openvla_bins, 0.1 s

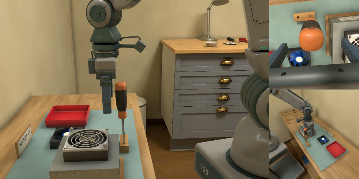R -70 29 698, 1 95 30, 6 30 -95, 110. Camera 408, 0 -95 -30

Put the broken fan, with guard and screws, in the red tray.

123 133 109 128 128 128 254
